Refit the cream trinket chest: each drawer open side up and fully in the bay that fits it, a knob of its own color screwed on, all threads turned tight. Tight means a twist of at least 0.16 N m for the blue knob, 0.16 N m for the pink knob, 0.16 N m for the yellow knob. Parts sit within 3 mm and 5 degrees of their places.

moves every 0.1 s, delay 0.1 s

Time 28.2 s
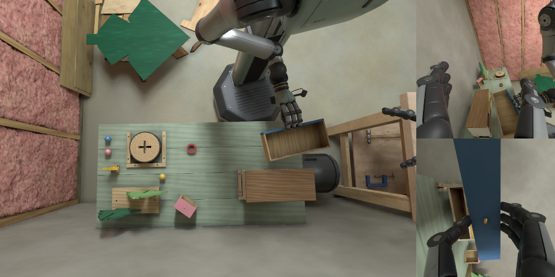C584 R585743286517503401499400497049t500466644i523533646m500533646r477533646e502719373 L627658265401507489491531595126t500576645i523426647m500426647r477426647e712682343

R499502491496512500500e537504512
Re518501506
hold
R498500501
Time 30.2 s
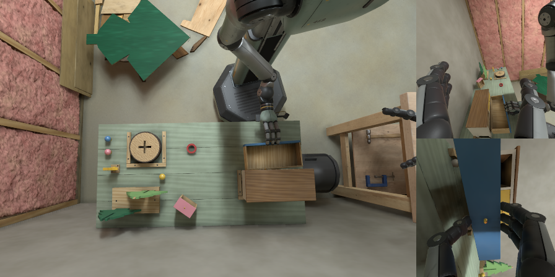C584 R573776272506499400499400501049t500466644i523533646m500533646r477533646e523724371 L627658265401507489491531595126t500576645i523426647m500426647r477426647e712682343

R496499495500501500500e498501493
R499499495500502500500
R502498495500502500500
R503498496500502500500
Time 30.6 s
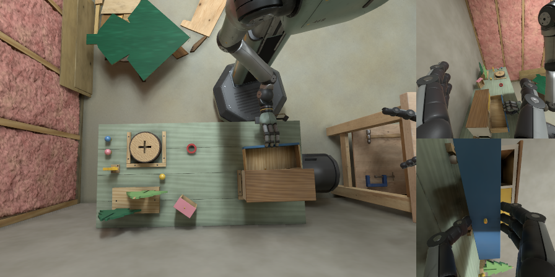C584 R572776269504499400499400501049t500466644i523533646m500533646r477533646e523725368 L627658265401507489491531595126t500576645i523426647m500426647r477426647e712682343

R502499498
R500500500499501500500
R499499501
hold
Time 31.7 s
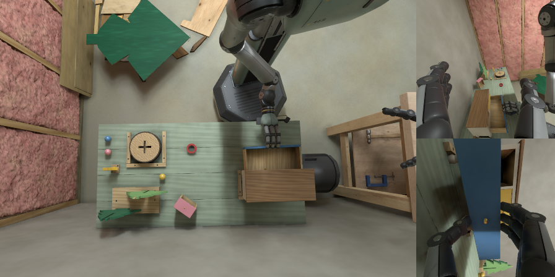C584 R573776269503499400499400501049t500466644i523533646m500533646r477533646e525725368 L627658265401507489491531595126t500576645i523426647m500426647r477426647e712682343

R500499495500501499500
R501499486500502499500
R501499478500502500500
R501499473
R500499471t500513497i500493499m500493499r500493499
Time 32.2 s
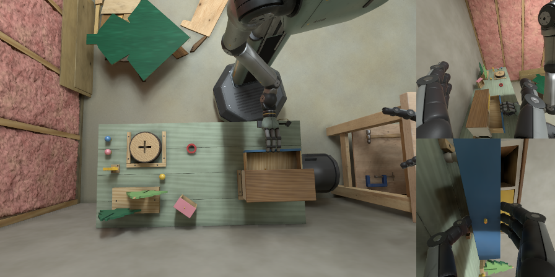C584 R573776262501499400499400501049t500466644i523533646m500533646r477533646e528726363 L627658265401507489491531595126t500576645i523426647m500426647r477426647e712682343

R499499470t500499500i500499500m500499500r500500501
R499499472i500501500m500501500r500501500
R499499476
R499499484t500501500i500501500m500501500r500501499
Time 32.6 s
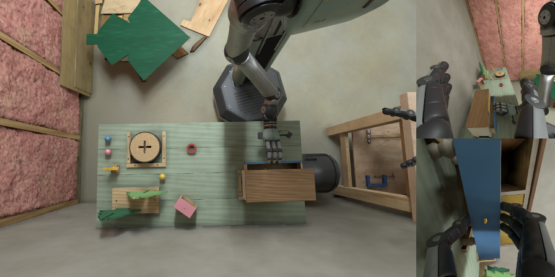C584 R574776249501499400499400501052t500464644i523534646m500534646r477534647e530727355 L627658265401507489491531595126t500576645i523426647m500426647r477426647e712682343

R499499493t500499500i500501500m500501500r500501500
Rt500496500i500505500m500505500r500505500
Rt500494500i500506500m500505500r500505500
hold
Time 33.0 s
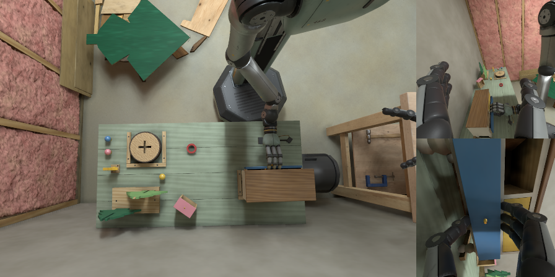C584 R574776246501499400499400501055t500463644i523535646m500535646r477536647e531727354 L627658265401507489491531595126t500576645i523426647m500426647r477426647e712682343

Rt500497501
R499500503
R499500507m500501500
R499499512
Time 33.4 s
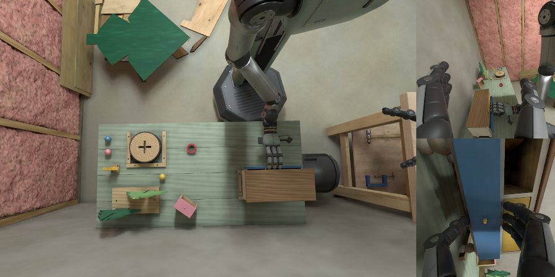C584 R574776246501499400499400501063t500458645i523540646m500539646r477540646e530727355 L627658265401507489491531595126t500576645i523426647m500426647r477426647e712682343

R499497515
R499492513497500500500
R500487508494500500500
R501487501495500499500
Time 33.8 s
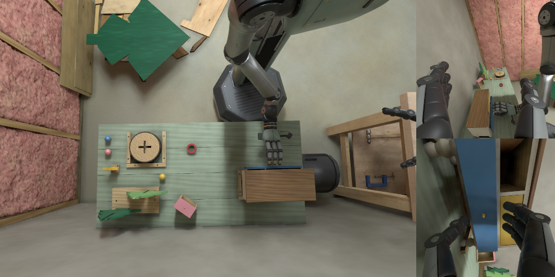C584 R574774251501496400499400504064t500458645i523540646m500540646r477540646e529726358 L627658265401507489491531595126t500576645i523426647m500426647r477426647e712682343

R501491494497500499500
R499495490498500500500
R499498490
R499499491
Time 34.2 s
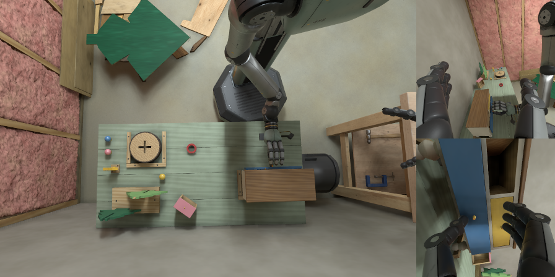C584 R574771249501492400498400508064t500458645i523540646m500540646r477540646e530727356 L627658265401507489491531595126t500576645i523426647m500426647r477426647e712682343

R499499493
R499500496
hold
hold
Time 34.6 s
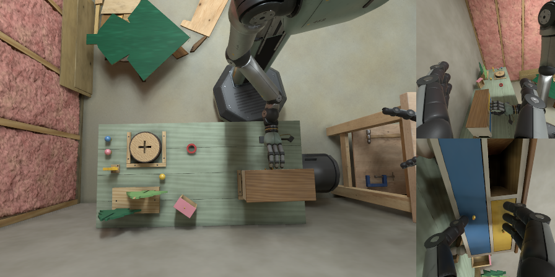C584 R574771246501492400498400508063t500459645i523540646m500540646r477540646e531727354 L627658265401507489491531595126t500576645i523426647m500426647r477426647e712682343

hold
R498496506500500501500
R496491514501501503500
R491485522503502507500
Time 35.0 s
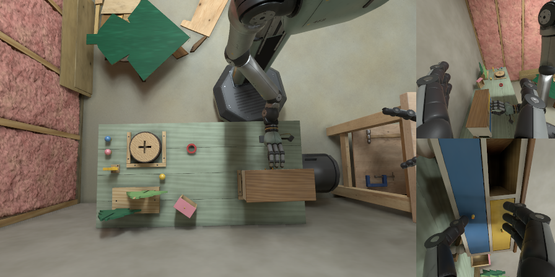C584 R574770248501493400500400507063t500458645i523540646m500540646r477540646e530727355 L627658265401507489491531595126t500576645i523426647m500426647r477426647e712682343

R486478524506503512500t500499500i500501500m500502500r500502500
R478473518509503518500e459493511
R473470509512504523500e458492504
R468468498514504527500t500499500i500501500
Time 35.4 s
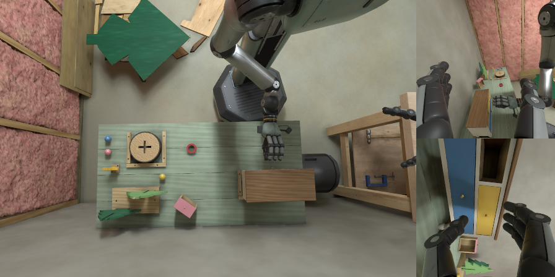C584 R565759256496507400526404492065t500458645i523541646m500541646r477541646e511723363 L627658266401507489491531595126t500576645i523426647m500426647r477426647e712682343

R464465491516502531500
R462464484518500532500
R461465480519499532500
R461468474519497530500
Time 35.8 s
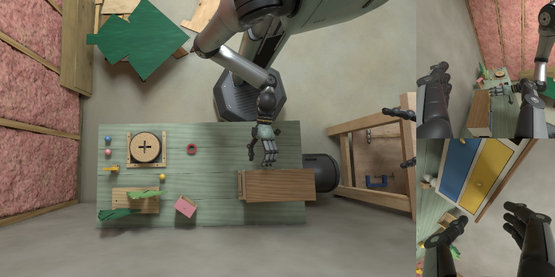C584 R549744250487530406566432469066t500457645i523541646m500541646r477541646e498720358 L627658265401507489491531595126t500576645i523426647m500426647r477426647e712682343

R464472468520495527500
R468477463520495523500
R470481458520495519500e501497451
R474488454521495515500
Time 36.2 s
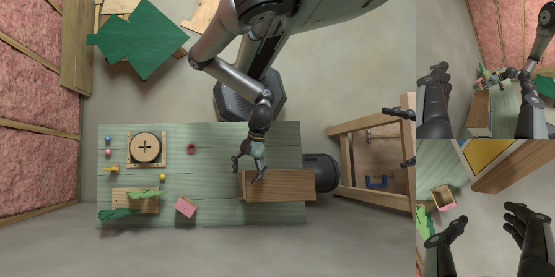C584 R536736236481548415585466461066t500457645i523541646m500541646r477541646e495719348 L627658265401507489491531595126t500576645i523426647m500426647r477426647e712682343

R475491450523495512500
R473495451525493511500
R470498457526490510500
R463502464529484511500
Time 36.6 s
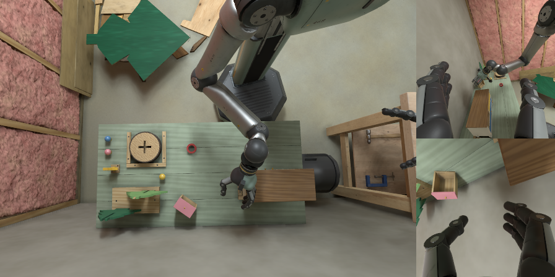C584 R522733212477574437594500466066t500457645i523541646m500541646r477541646e502717323 L627658265401507489491531595126t500576645i523426647m500426647r477426647e712682343

R458507471531478511500
R453512480530470509500
R446515486529463507500
R444519494526459505500
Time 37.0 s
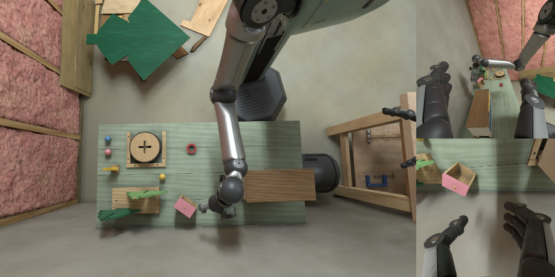C584 R505738204484592464598519506066t500457645i523541646m500541646r477541646e515715311 L627658265401507489491531595126t500576645i523426647m500426647r477426647e712682343

R445519498522459503500
R451520499517462501500
R460521498514467499500
R471521497510475499500
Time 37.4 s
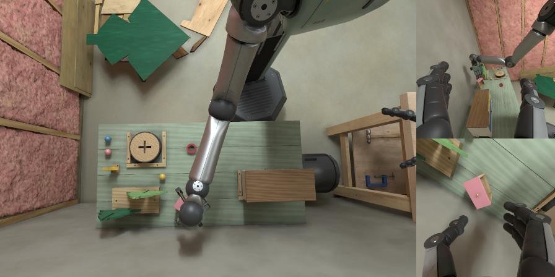C584 R484748202496599489576510564066t500457645i523541646m500541646r477541646e514705295 L626658265401507489491531595126t500576645i523426647m500426647r477426647e712682344

R479520496507481499500
R488517497505488499500
R494511498503493500500
R498505500
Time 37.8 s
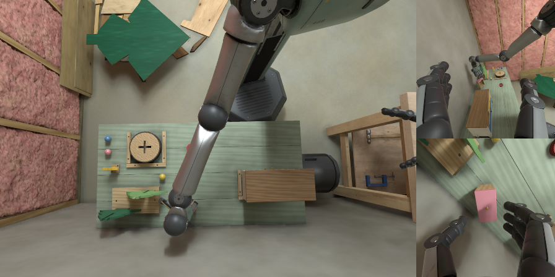C584 R476756200500600499558500582066t500457645i523541646m500541646r477541646e506693286 L626658265401507489491531595126t500576645i523426647m500426647r477426647e712682344

R500501501
hold
hold
hold
hold
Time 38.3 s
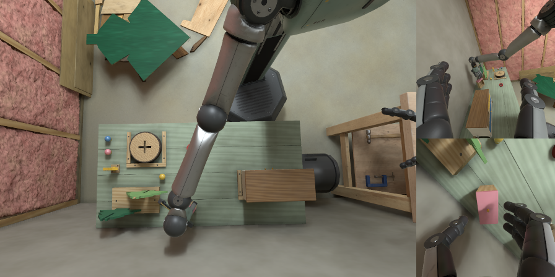C584 R475757200500600500556500583066t500457645i523541646m500541646r477541646e504691285 L626658265401507489491531595126t500576645i523426647m500426647r477426647e712682344

R501498502
R502498503
hold
R502498502
hold
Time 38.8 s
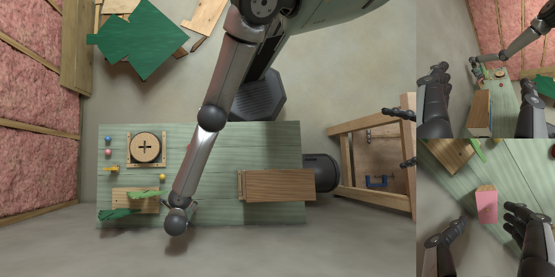C584 R476757200500600500556500583066t500457645i523541646m500541646r477541646e505691286 L626658265401507489491531595126t500576645i523426647m500426647r477426647e712682343

hold
R501506503
R502514504t500502500i500498500m500498500r500498500e494494497
R502518504t500505500i500495500m500495500r500495500e494492496
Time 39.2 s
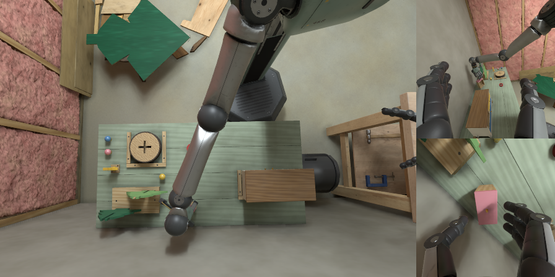C584 R476759201500600500556500583066t500457645i523541646m500541646r477541646e505691286 L626658265401507489491531595126t500576645i523426647m500426647r477426647e712682343

R501518502t500509500i500491500m500491500r500491500e497492495
R502516502500500499500t500511500i500489500m500489500r500489500e499492494
R501512502t500512500i500488500m500488500r500488500
R500506502t500503499i500499500m500499500r500499500
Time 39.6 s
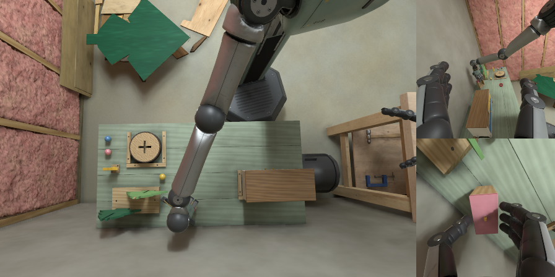C584 R477768201501600500556500583046t500467645i523531646m500531646r477531646e503688284 L626658265401507489491531595126t500576645i523426647m500426647r477426647e712682343

Rt500511497i500496499m500496499r500496499
Rt500520494i500491498m500491498r500491498
Rt500525492i500486497m500487497r500486497
R501498502500501500500m500487497
R501492502500503500500t500525492i500485497m500485497r500485497
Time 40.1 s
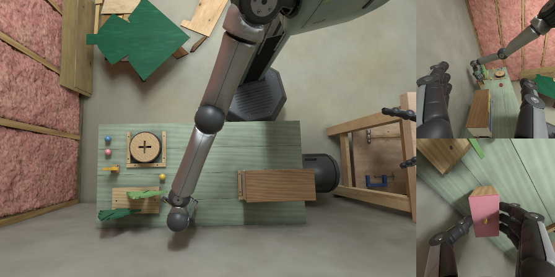C584 R477769201501600500556500583043t500469644i523530646m500530646r477530646e503688284 L626658265401507489491531595126t500576645i523426647m500426647r477426647e712682343

R502484502500506499500
R503473504501515498500
R505465507501525497500
R509462509500536496500
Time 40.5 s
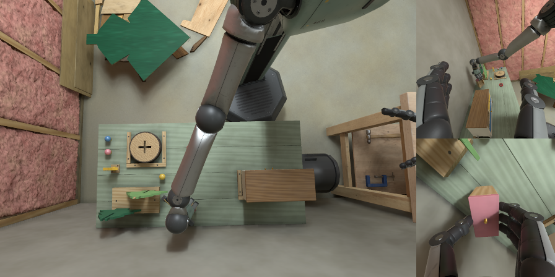C584 R477761201503600501570498572043t500469644i523530646m500530646r477530646e505692286 L626658265401507489491531595126t500576645i523426647m500426647r477426647e712682343

R511463510499545495500
R512466511498549494500
R511470511497550495500
R511474511497550496500
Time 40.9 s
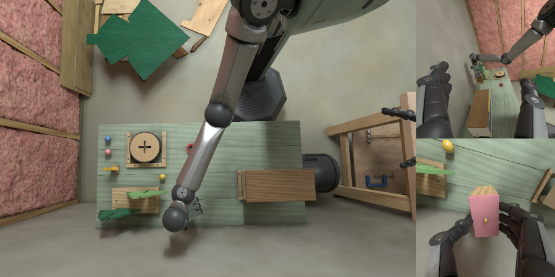C584 R482745205509599494599492512043t500469644i523530646m500530646r477530646e513701292 L626658265401507489491531595126t500576645i523426647m500426647r477426647e712682343

R512477511496549496500
R513478512495549497500
R514478513495549497500e493513519
R518479516493549496500e487513522
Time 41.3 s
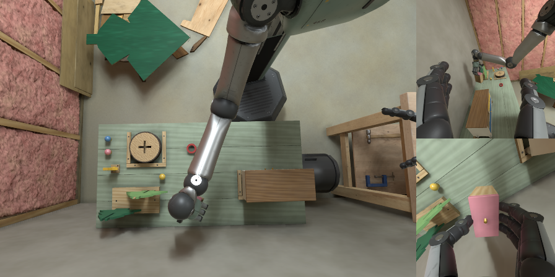C584 R487735209504598481580486441043t500469644i523530646m500530646r477530646e514708300 L626658265401507489491531595126t500576645i523426647m500426647r477426647e712682343

R521480519491548495500e483513525
R525481525487546494500e480514532
R529482529483542493500e474512538
R533485533479534493500
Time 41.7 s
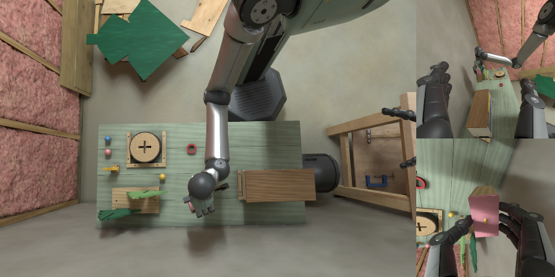C584 R495728216493595469529472409043t500469644i523530646m500530646r477530646e508713310 L626658265401507489491531595126t500576645i523426647m500426647r477426647e712682343

R536489536477526494500
R536493536475516496500
R535495535475508497500
R532498533476502498500
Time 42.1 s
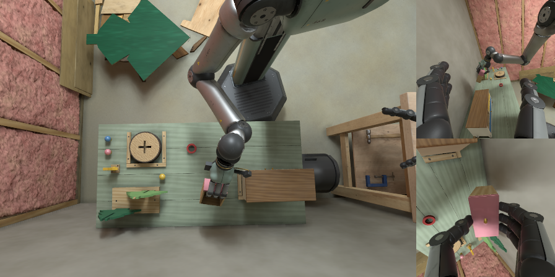C584 R512723232482577439488437423043t500469644i523530646m500530646r477530646e488714337 L627658265401507489491531595126t500576645i523426647m500426647r477426647e712682343

R528500529479497499500e481493538
R526501527481495499500e500502545
R526501526481494500500e501501547
R526501525482494501500e493495540
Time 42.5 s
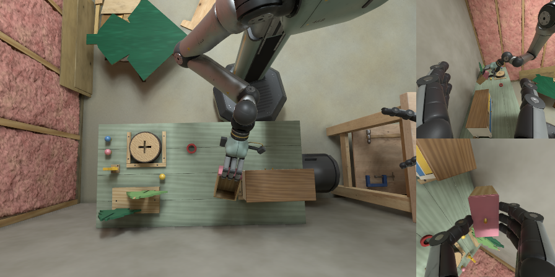C584 R524722244486555418489417446043t500469644i523530646m500530646r477530646e483712356 L626658265401507489491531595126t500576645i523426647m500426647r477426647e712682343

R525503525482493501500e493492533
R524503524483493500500e495491529
R525505525483493500500e499493525
R528507526483493501500e503496521
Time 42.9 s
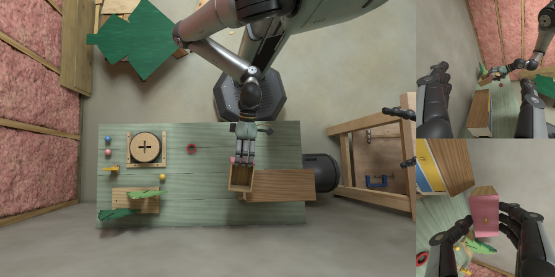C584 R535723254494532406494405468043t500469644i523530646m500530646r477530646e481709369 L627658265401507489491531595126t500576645i523426647m500426647r477426647e712682343

R530510527483494502500e508500517
R535513529483494502500e514504516
R539515530485493501500
R542520530488494500500
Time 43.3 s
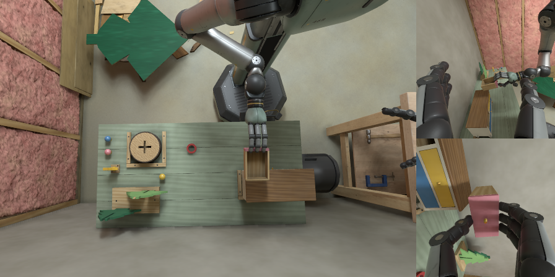C584 R550728266503508400499400492043t500469644i523530646m500530646r477530646e487710377 L627658265401507489491531595126t500576645i523426647m500426647r477426647e712682343

R544526528491496500500e536514517
R544530525
R543533522500500500500
R540534518502501500500
